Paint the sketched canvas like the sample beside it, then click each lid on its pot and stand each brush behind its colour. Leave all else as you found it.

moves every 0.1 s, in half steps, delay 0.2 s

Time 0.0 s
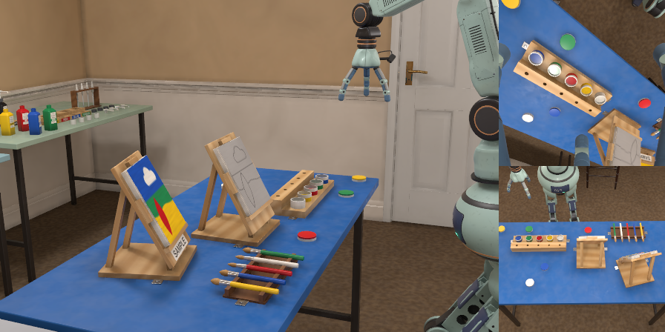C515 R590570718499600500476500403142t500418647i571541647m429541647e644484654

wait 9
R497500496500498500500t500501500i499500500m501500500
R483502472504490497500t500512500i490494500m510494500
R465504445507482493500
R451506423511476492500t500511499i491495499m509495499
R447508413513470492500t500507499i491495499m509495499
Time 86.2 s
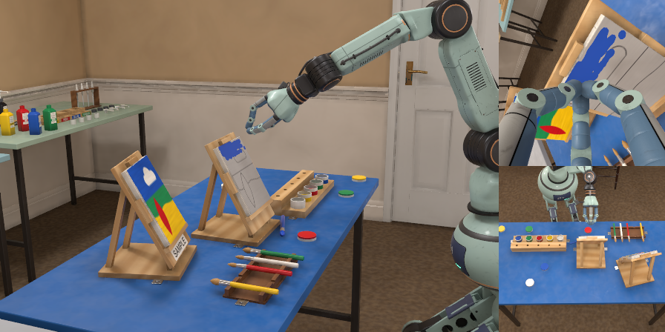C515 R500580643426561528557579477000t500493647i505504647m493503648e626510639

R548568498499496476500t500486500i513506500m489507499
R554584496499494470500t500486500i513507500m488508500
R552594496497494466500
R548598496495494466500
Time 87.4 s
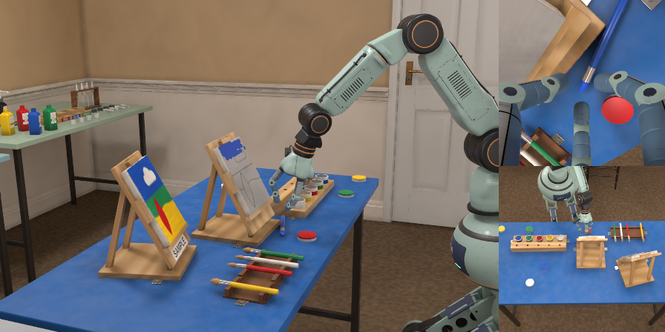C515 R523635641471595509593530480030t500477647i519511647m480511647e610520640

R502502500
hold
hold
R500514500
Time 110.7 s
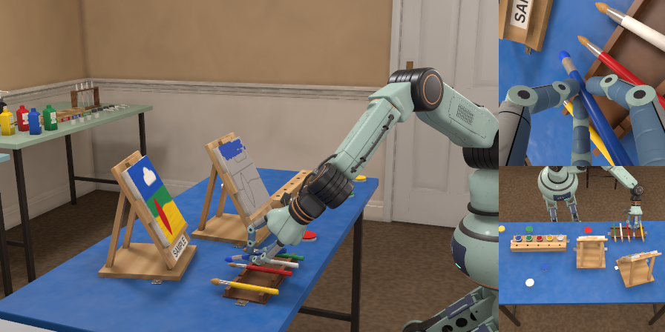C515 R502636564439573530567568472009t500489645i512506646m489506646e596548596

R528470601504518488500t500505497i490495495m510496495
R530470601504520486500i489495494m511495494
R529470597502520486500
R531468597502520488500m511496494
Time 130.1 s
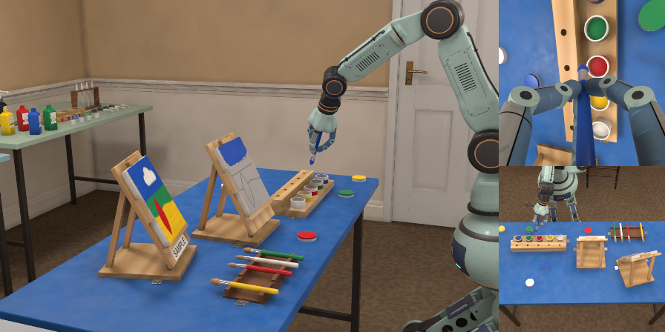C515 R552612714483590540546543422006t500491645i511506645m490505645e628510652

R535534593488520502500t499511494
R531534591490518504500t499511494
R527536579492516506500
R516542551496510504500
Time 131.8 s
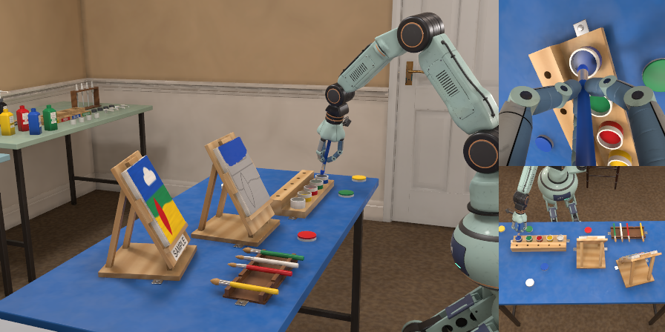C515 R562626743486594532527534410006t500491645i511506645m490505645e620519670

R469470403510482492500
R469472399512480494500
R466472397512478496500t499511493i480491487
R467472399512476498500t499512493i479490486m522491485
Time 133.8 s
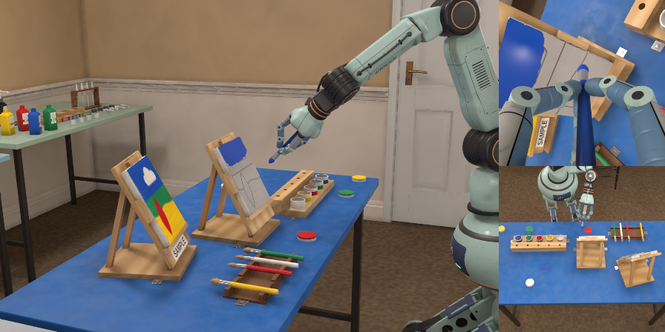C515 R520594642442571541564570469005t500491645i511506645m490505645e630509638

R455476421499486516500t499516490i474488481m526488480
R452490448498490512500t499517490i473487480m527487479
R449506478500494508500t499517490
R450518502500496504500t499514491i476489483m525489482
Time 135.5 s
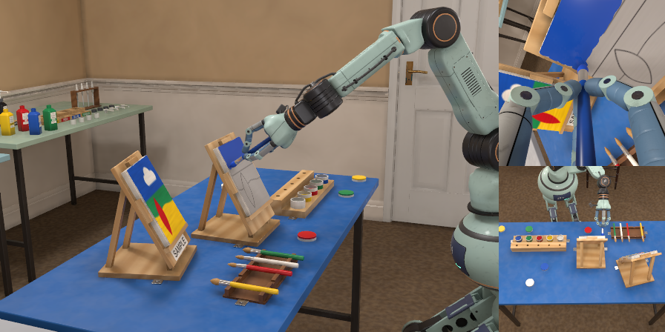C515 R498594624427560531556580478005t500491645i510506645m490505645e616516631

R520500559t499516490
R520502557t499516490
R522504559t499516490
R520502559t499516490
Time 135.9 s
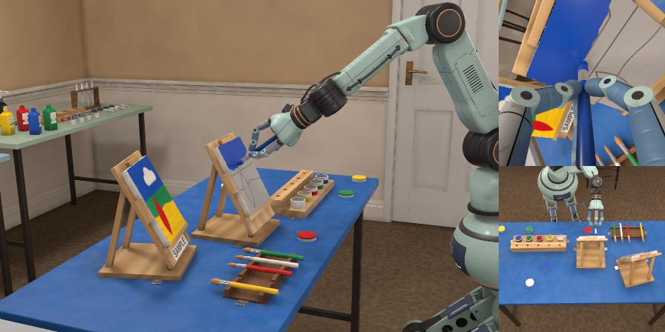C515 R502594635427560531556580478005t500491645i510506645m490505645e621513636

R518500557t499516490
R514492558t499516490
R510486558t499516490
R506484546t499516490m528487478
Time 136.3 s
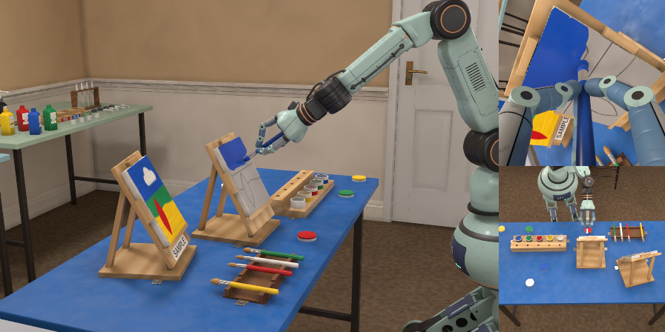C515 R507594646426560531556580478005t500491645i510506645m490505645e625511639

R503492530t499516490
R506508512t499516490
R510524498t499516490
R501526476t499516490
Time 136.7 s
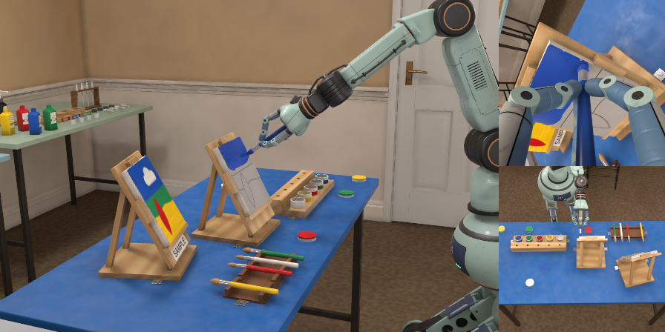C515 R509592656427561531556580478005t500491645i510506645m490505645e629509641

R491518458t499516490
R482512447t499516490
R480508445t499516490
R476504443t499516490
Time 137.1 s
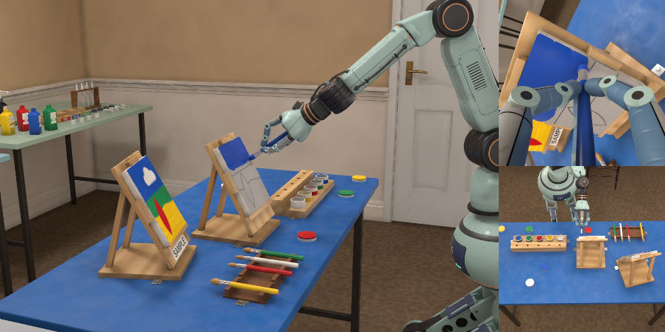C515 R510596651427560532556580478005t500491645i511506645m491505645e627510640

R476502443t499516490
R476500443t499516490
R476500443t499516490
R474498445t499516490
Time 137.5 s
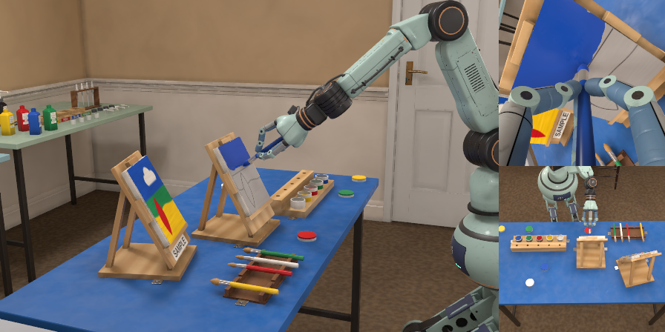C515 R506597639427561532556580477005t500491645i511506645m491505645e622512637

R474496449t499511494i479491486m522491485
R476494451t499512494i477490485m523490484
R481496459t499514492i475488482m526488481
R491508474t499513492i476489483m524489482
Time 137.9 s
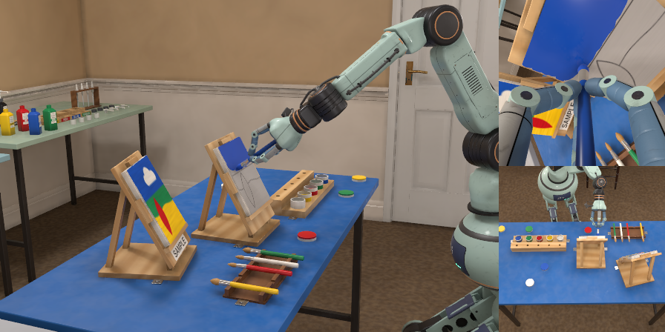C515 R501596628427561532556579477006t500491645i511506645m491506645e617515633

R504516492t499511494i478491486m522490485
R513516518t499513492i476489483m524489482
R517512537t499516491i474488481m527488480
R522508551t499517489i473487479m528487478
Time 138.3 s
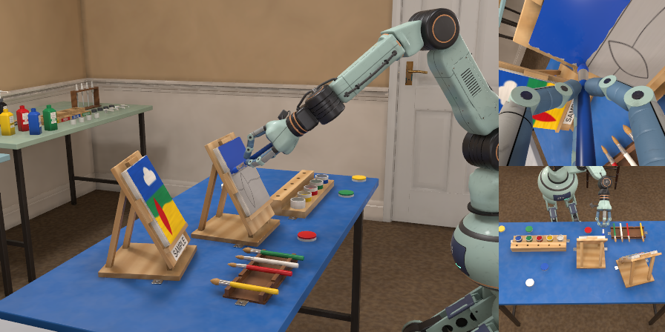C515 R499598622427561532556580478006t500491645i511506645m490505645e615516631

R522508555t499516490
R522504557t499516490
R520502557t499516490i473487480
R520500559t499516490
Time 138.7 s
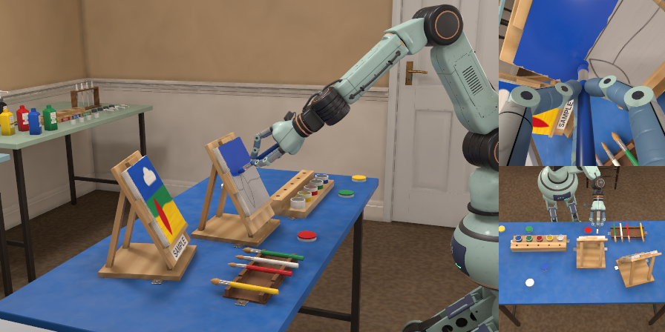C515 R503599631427560531556580478005t500491645i510506645m490505645e619514634

R520498559t499514492i475489483m525489482
R518496557t499513493i477490484
R516496557t499514492i475489483m526488481
R514494554t499513493i477489484m525489483
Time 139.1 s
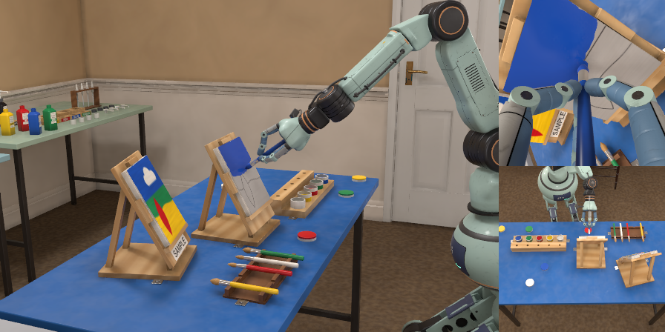C515 R508599643427560531556580478005t500491645i510506645m490505645e624511638

R512492550t498514492i475488483m526488481
R505494532t498516490i473487480m528487478
Rt498516490
R498502502t498516490
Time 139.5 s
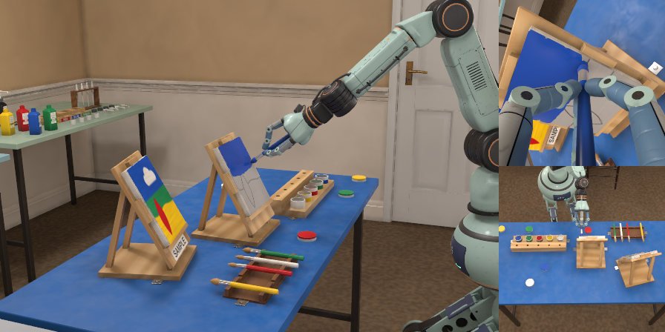C515 R511597654427560531556580478006t500491645i510506645m490505645e628510641

Rt498516490
R502500500t498516490
R516492493t498516490
R531482483t498514492i475489483m526489481
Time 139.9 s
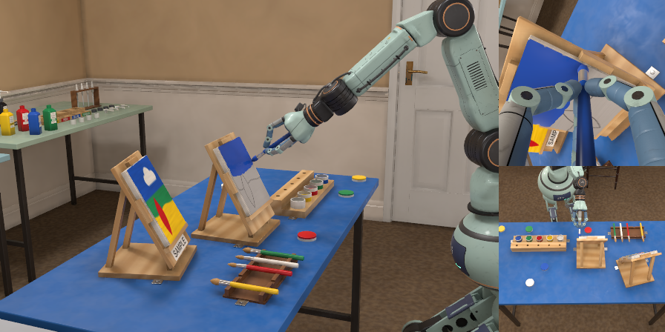C515 R512597655427560531556580478005t500491645i510506645m490505645e628509641

R537484469500498498500t498509495i480491488m522491486
R530500453t498509495
R512524434500496494500t498510495i480491487
R497542416500492492500t498510495
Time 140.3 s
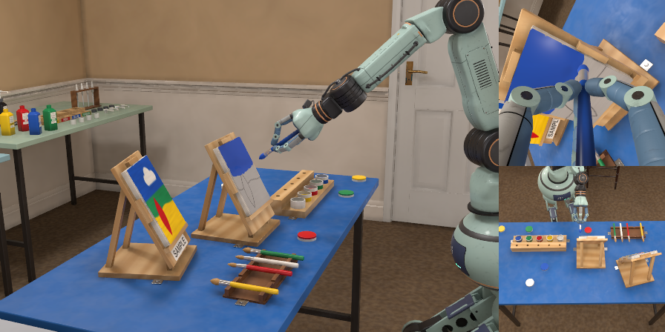C515 R518595651427561531557579478006t500491645i511506646m490506645e634507641

R491550406502492492500t498510495
R491550406502494494500t498510494
R489550406502494494500t498510494
R489550406502494494500t498510494
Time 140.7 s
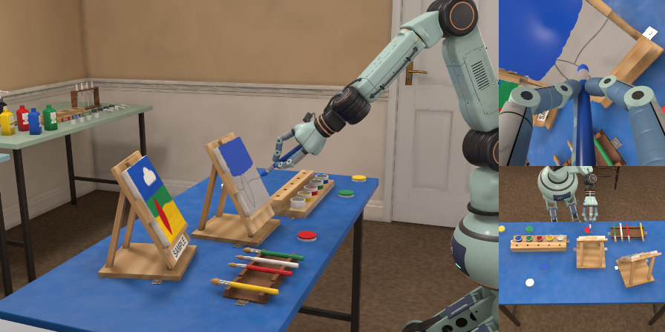C515 R518604632429564528562576481006t500491645i511506646m490506645e629509637

R487546406502494496500t498510495
R485546406504496498500t498510495
R483546405504498500500t498510495
R481544405502498502500t498510494
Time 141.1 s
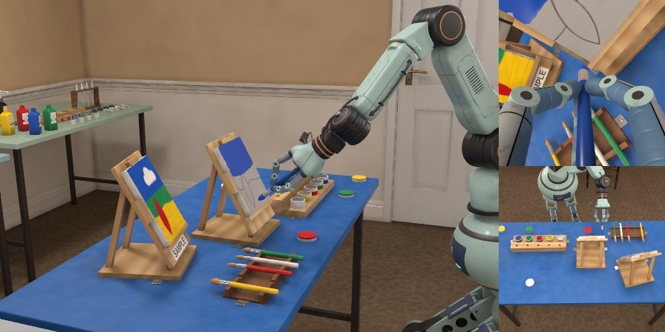C515 R515614612430566527565574485006t500491645i511506646m490505645e618515629

R479540407502500504500t498510494
R477538407502502506500t498510494
R477538403500502508500t498510495
R475538403498502510500t498510495
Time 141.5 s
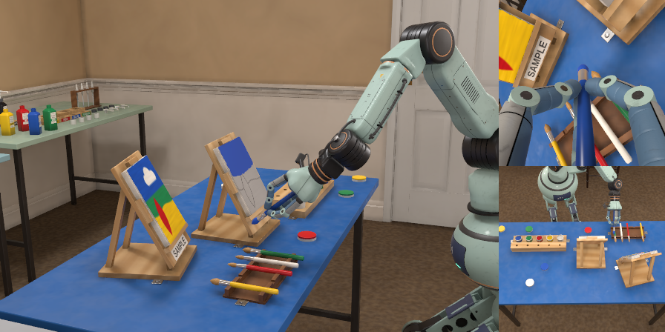C515 R511623592429565529564576487006t500491645i511506646m490506645e608525616

R473534405498504512500t498512493i477490484m524490483
R473534405496506512500t498515491i475489482m526488480
R473532409494508512500t498517489i473487479m528487477
R475530421494508514500t498516490
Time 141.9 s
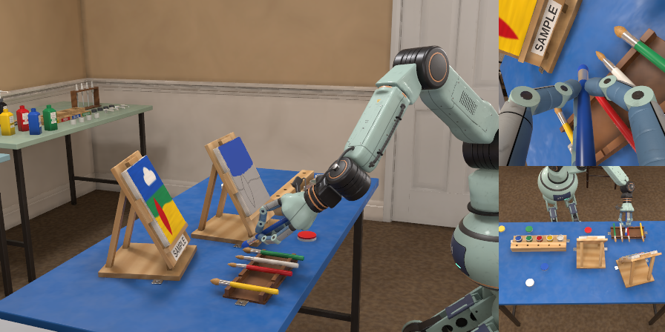C515 R505631571426560531558580485006t500491645i511506645m490505645e601538601

R480530447496504510500t498516490m528487478
R485532472498502506500t498516490
R488534490498500504500t498511494i479491486m523491485
R490534500t498509495i480492487m521491486
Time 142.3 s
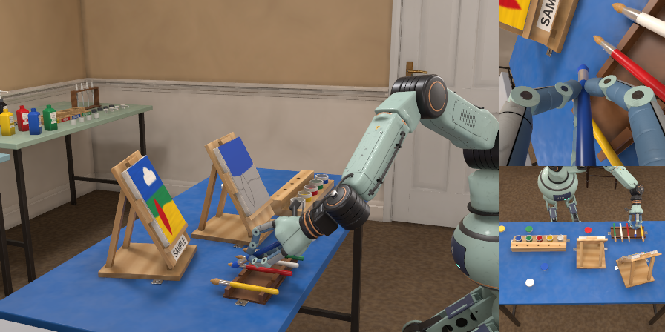C515 R500638556423555533551583479005t500491645i511506645m491505645e597554589

R494522502t498509495
Rt498510494
Rt498510494
Rt498510494
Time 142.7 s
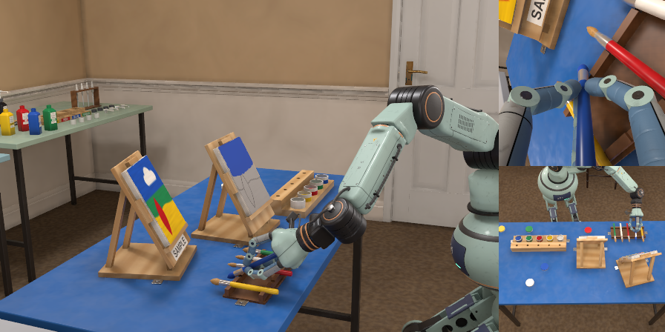C515 R498643556423554533550584479006t500491645i511506645m490505645e595560587

Rt499508496i482493490m518494489
R500504500498500496500t499504498i487496493m514496492
R500508500498500494500t499502499i490497495m511498495
R500508500498500492500t499500500i492498496m508499496
R500508500496498490500t499500500i494499497m506499497
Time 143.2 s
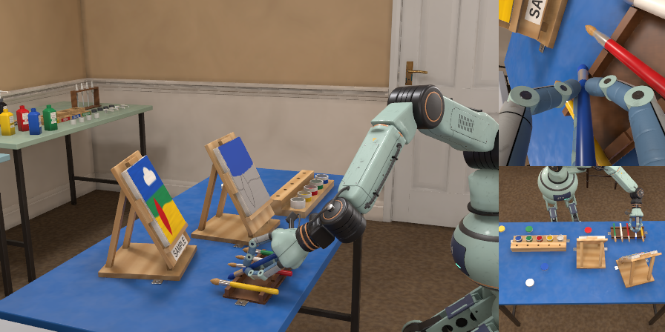C515 R498644556424556532551583478007t500490645i511506646m490506645e595559587

R500508500496498490500i495500498m505500498
R500508502496498490500t499500500i496500499m504500499
R500508500496500490500i497500499
R500506502496500490500
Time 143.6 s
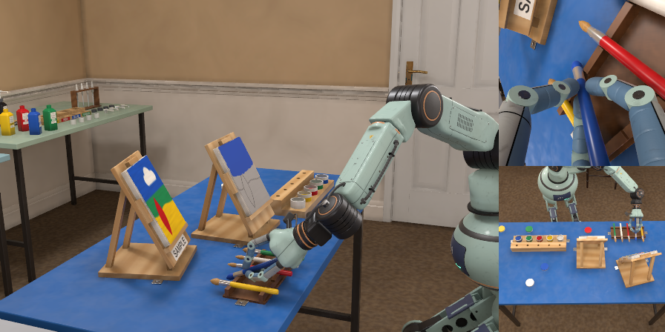C515 R499645556427561530557579477009t500488646i512507646m490506646e595559588

R500506500496498490500m503499498
R500506500498498492500i497499499m502499499
R500506500498500492500i499499500m501499500
R500506500496500492500t500499500i501500500m499500500
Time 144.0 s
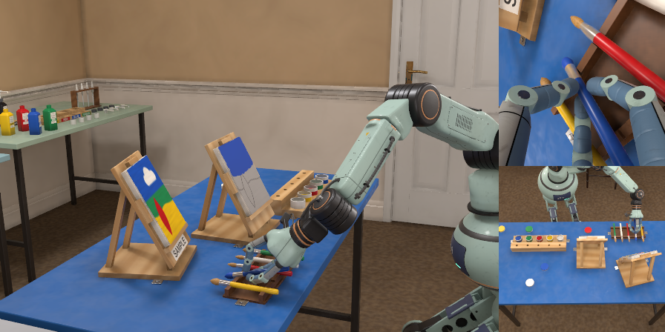C515 R499647556431567527563574475010t500488646i512508646m489507646e594558590

Rt500497500i503501500m497501500
Rt500494500i504502499m496502499
R500502500500500498500t500490500i507504499m492505499
Ri506503500m493504500
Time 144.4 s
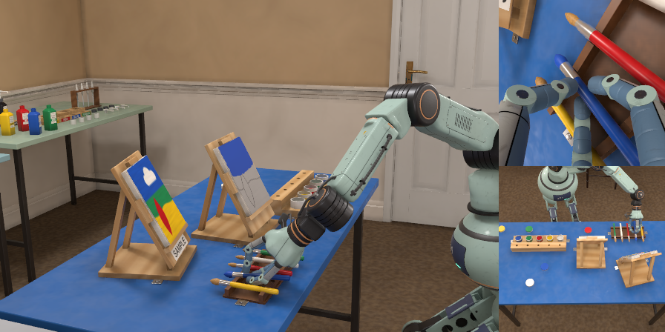C515 R499648556434570526565571474014t500486646i514508647m487508646e593558590

Ri504502501m495502501
hold
Rm497501501
R500496500t500500501m496501501
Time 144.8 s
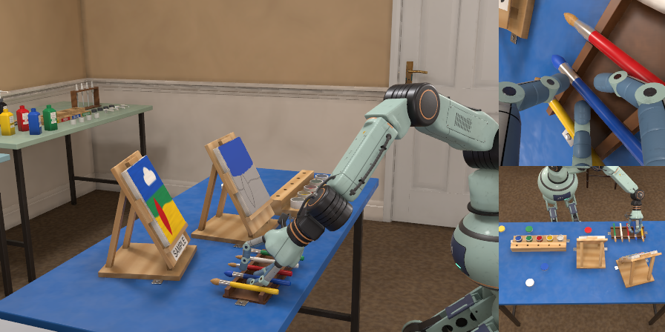C515 R499648556434571526566571474028t500477646i520511647m483511646e593558591

R500478500m496502501
R502462496t500503501i497498500m500500501
R501460478500500502500t500503499i494497498m505497499
R501470458t500506497i490494496m511494496
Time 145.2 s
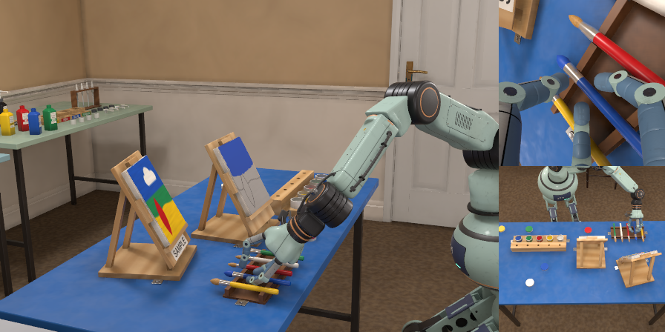C515 R499645555434571526566571474030t500477647i520512647m480512647e594557591

R508484446500498500500t500501500i499500500m502499500
R518496451t500500501
R515498469500498500500
hold
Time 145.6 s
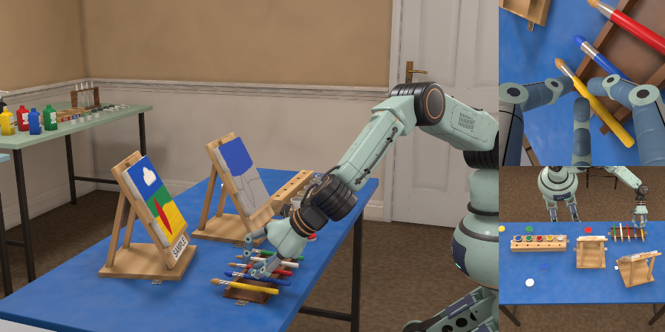C515 R501640545434571525566571474020t500480646i515509646m485509646e596558587

hold
R500502500i501500500
hold
hold
R484514499
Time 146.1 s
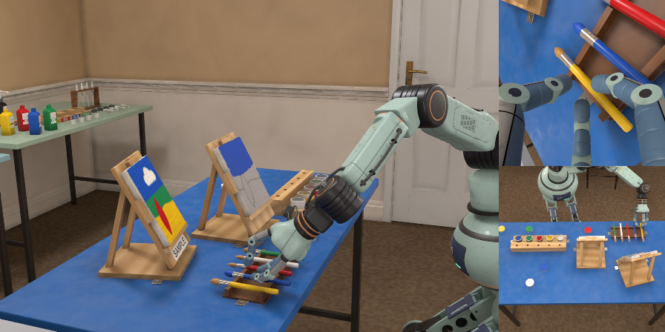C515 R502640544434571525566571475023t500480647i517510647m483510647e597559586

R470526499500502500500
R470532499
R476528501500502500500
R484526503
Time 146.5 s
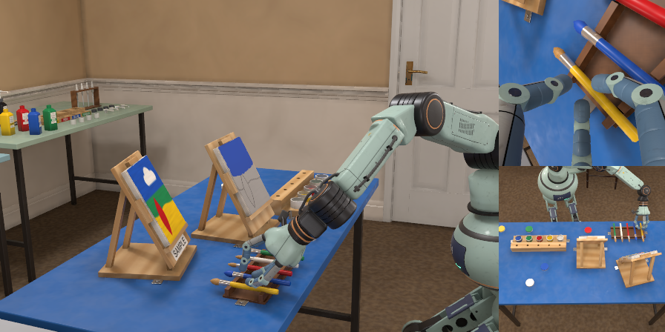C515 R497644544434571526566571474023t500480647i517510647m483510647e594565585

R490524502
R496516500
hold
hold
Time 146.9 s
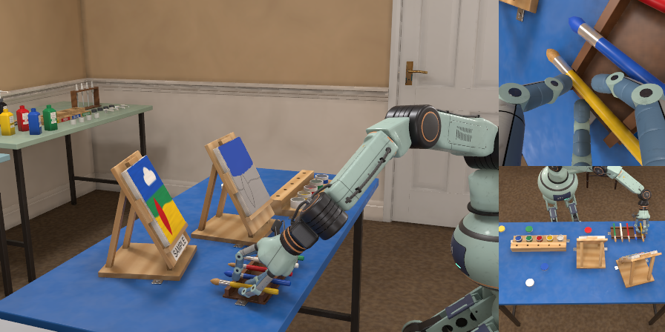C515 R495649544434571526566571474023t500480647i517510647m483510647e593571584

Rt500505500i496497500m505497500
hold
Rt500505500i495497500
Rt500502499i498499499m502499499
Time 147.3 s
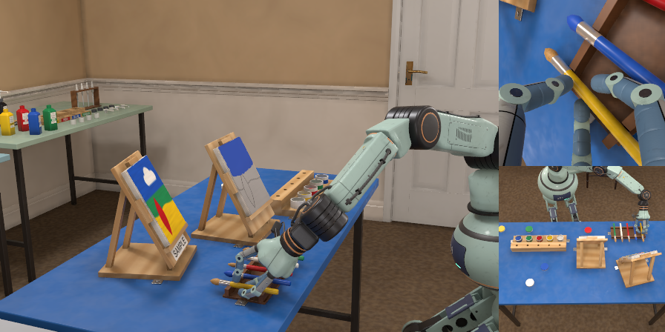C515 R495649544434571526566571474019t500483647i516509647m485509647e593571584

Rt500503498i496498498m503498498
hold
R500498500t500504499i495498498m505497498
R500486500
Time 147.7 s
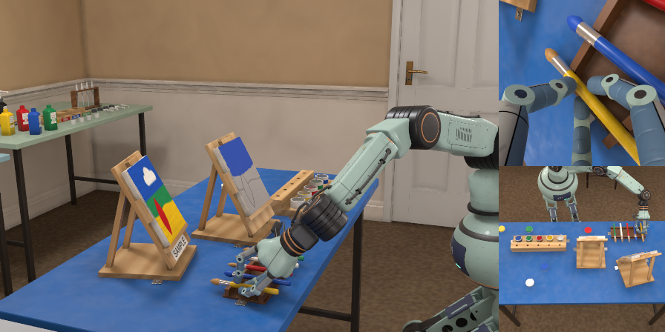C515 R495649544434571526566571474013t500485646i513507646m488507646e593571584

R500474500
R500468500m504499498
R500466500
R500466500t500501500m505499498
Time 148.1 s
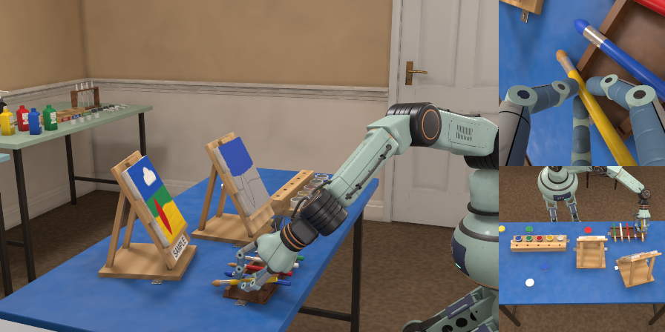C515 R495645544434571526566571474010t500488646i512507646m489506646e593569584

R500472500
R500482500m505499498
hold
Rm505500498
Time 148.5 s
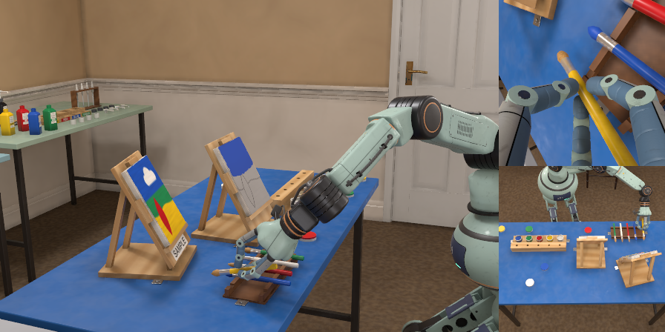C515 R495639544434571526566571474010t500488646i512507646m489506646e594565585

R500500500
hold
hold
hold
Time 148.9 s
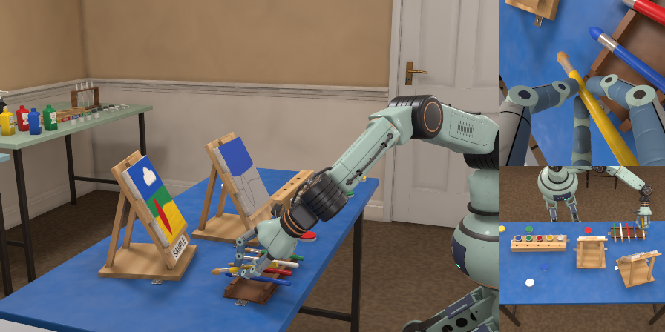C515 R495638544434571526566571474010t500488646i513507646m489506646e594565585

R505488530504504492500t500502499i492497497m507498497
R512476564505510484500t500503498i491497496m508497496
R515466586505514480500m509497496
R519462597507516476500t500503498i490497495
R521464599505516474500t500504498i489496494m511497494
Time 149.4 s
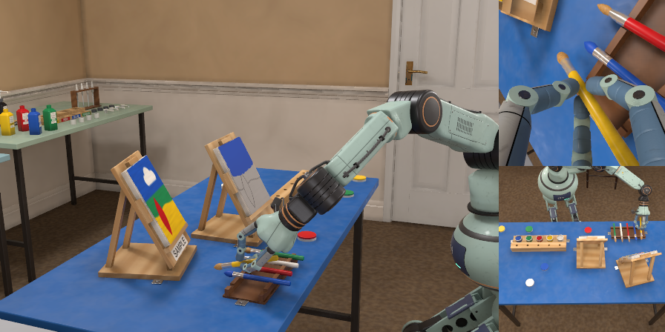C515 R497635553441575531570566472009t500489645i512506646m489506646e594558591

R524464603503516472500i488496494m512496494
R526466605501516472500
R528468603499516472500
R530470603497516470500
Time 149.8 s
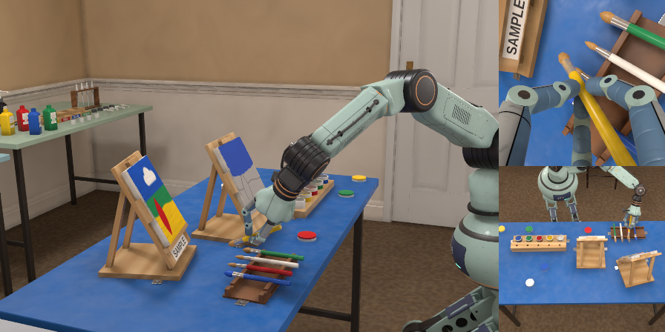C515 R501629572457582538577555467008t500489645i512506646m490506646e593550599

R532472603497518468500
R534474603495518468500i488496494
R538476603491516468500m512497494
R542480603489516470500
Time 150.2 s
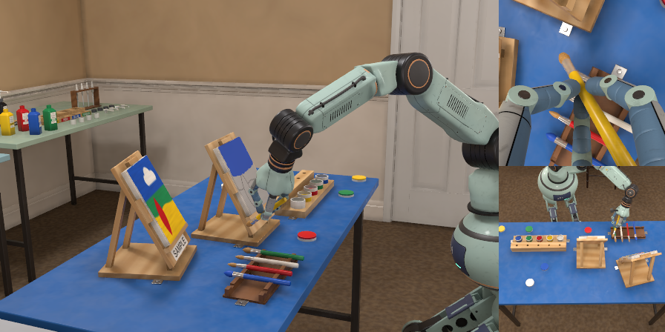C515 R509622597483590539582535455008t500489645i512506646m490506646e593540613

R541480601487516470500
R543482601485518471500i487496494
R545484600483518471500t500503499
R547486600481518473500
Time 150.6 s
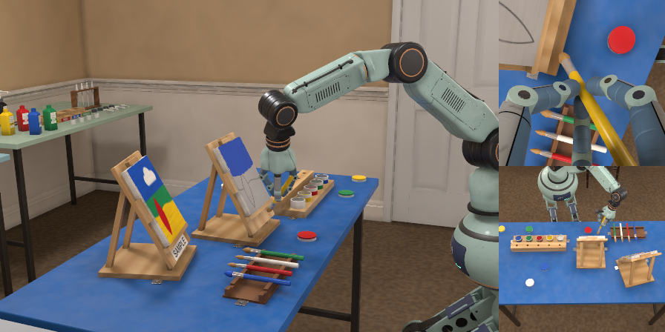C515 R519618619508595531582512443008t500489645i512506646m490506646e594535626

R545488600481520475500i488497494
R543490599479520477500
R543492601475520479500
R541492601475522483500
